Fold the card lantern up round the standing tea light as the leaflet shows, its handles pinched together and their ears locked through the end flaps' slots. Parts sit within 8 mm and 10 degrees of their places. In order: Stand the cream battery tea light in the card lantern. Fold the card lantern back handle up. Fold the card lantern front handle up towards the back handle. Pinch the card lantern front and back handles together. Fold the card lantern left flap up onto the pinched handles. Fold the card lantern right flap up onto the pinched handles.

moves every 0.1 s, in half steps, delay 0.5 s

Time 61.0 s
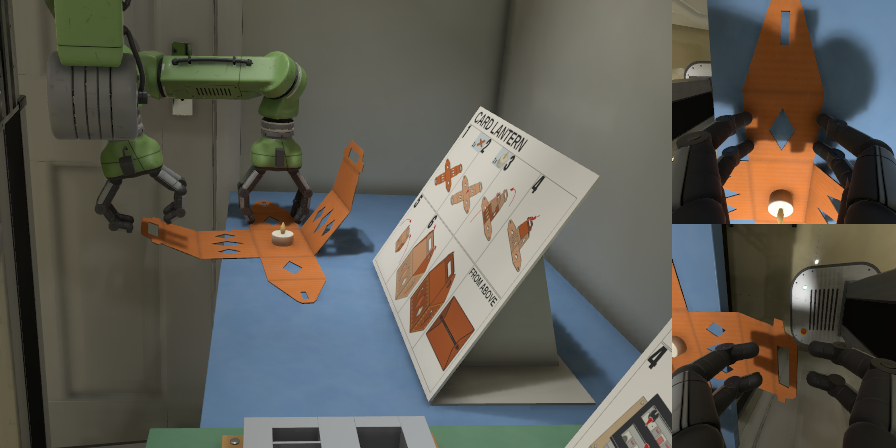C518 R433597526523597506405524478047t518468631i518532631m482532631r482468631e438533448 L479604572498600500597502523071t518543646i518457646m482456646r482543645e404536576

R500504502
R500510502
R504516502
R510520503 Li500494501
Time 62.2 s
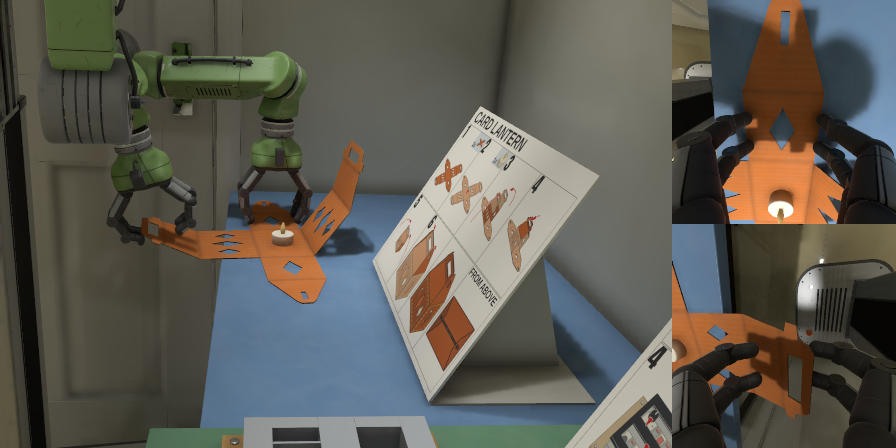C518 R439602527524597506406525478050t518467632i518533632m482534633r482467633e437534448 L479604572498600500597502523071t518543646i518457646m482456646r482543645e404536576

R551442514497500506500t500495507i500506510m500506508r500494508
R551444514497500506500t500499501i500500503m500500501r500500501
R551450514t500494506i500506507m500506507r500494506
R553456514t500498501i500500502m500500502r500500501
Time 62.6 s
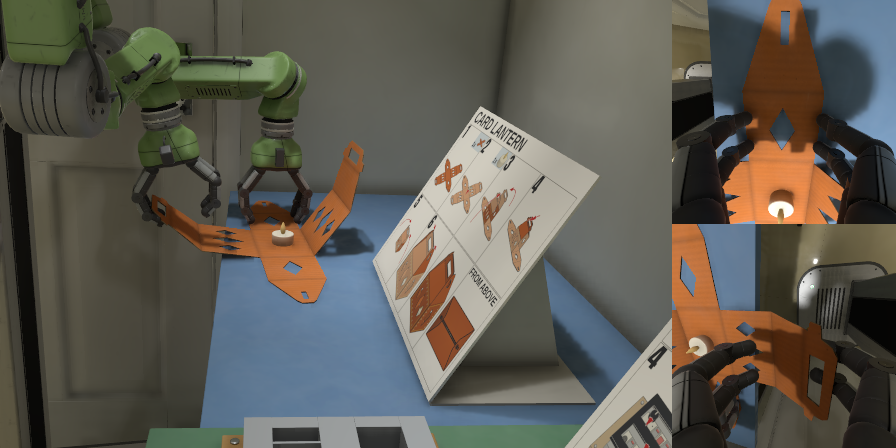C518 R447591529518598505404519478058t518464637i518538637m482537637r482463637e428533449 L479604572498600500597502523071t518543646i518457646m482457646r482543645e404536576

R553462514500502498500t500494503i500506504m500506505r500494503
R553464514502502496500t500493502i500507502m500507503r500493502
R551468514501500494500t500492501i500509501m500509502r500492501
R553470514501500492500t500498501i500502500m500503501r500498501 Lm500507501
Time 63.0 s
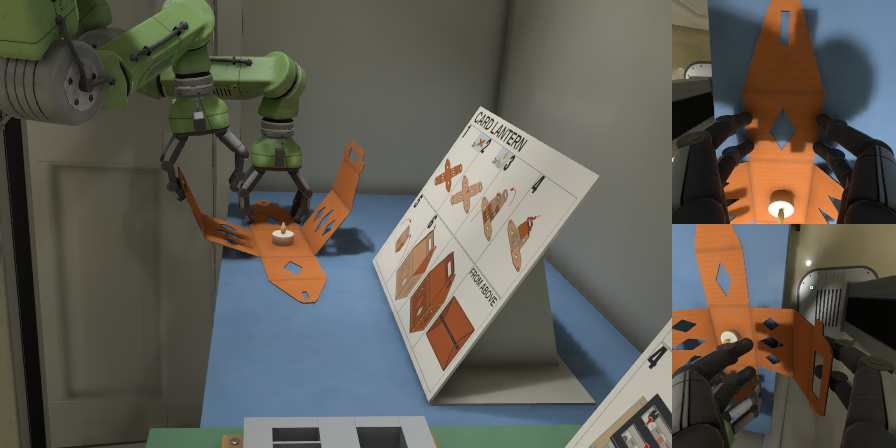C518 R457579531513599503404513477068t518459643i518544645m482543643r482459643e423531458 L479604572498600500597502523071t518543646i518457646m482457646r482543645e404536576

R553472514501500488500t500495500i500505499m500506500r500495500
R555474513503500484500t500495500i500504498m500505499r500495500 Li500493501
R557478515504500482500t500493500i500507498m500507499r500493500
R561482515504500480500i500504498m500505499r500495500
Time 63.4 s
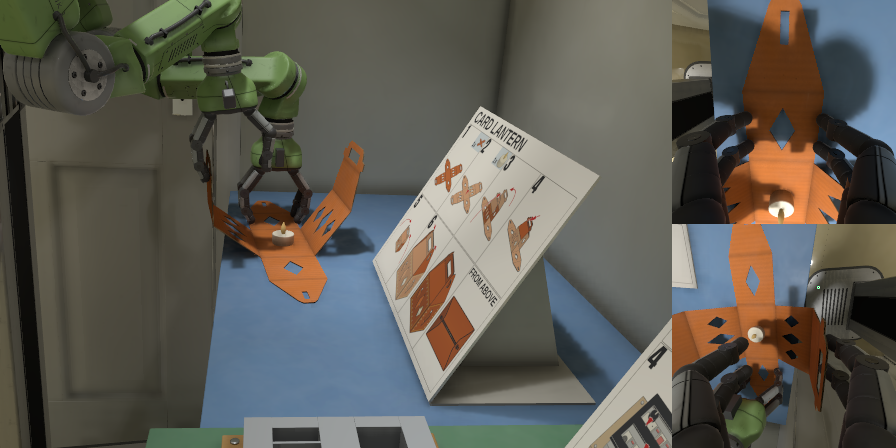C518 R468571534514599504404514478085t518451647i518553649m482552648r482452646e423529466 L479604572498600500597502523071t518543646i518457646m482457646r482543645e404536576

R566488517504500478500m500503499
R570494516504500478500i500500499m500500499
R572500518506500473500i500498500m500498500
R570506516508500471500m500497500
